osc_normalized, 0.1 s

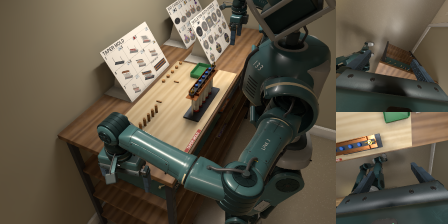R 200 -409 1156, 0 0 -100, -23 -97 0, 100. L 451 449 1108, 0 0 -100, 100 -8 0, 110. Base. Camera 202 853 1742, 21 -73 -65, -97 -23 -5

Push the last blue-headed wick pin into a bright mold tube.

done
